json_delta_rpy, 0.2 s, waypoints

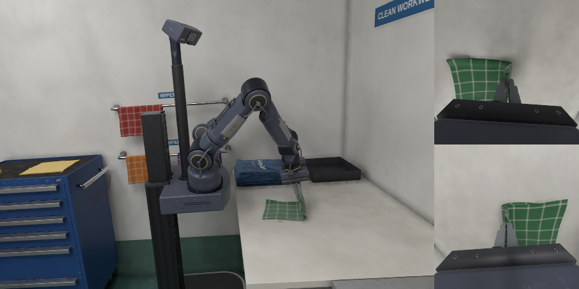R 463 -187 907, 20 4 -98, -95 26 -18, 2. L 498 -54 908, 16 -13 -98, 96 -23 18, 7. Base. Camera 110 -1346 1420, 1 98 -22, 100 -3 -7

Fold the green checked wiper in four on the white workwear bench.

{"right": {"position": {"x": -23.9, "y": 6.4, "z": -0.1}, "rotation": {"roll": -1.2, "pitch": -4.3, "yaw": -0.4}, "grip": 0.00}, "left": {"position": {"x": -24.1, "y": 6.4, "z": -0.2}, "rotation": {"roll": -1.3, "pitch": -4.5, "yaw": 0.3}, "grip": 0.07}}
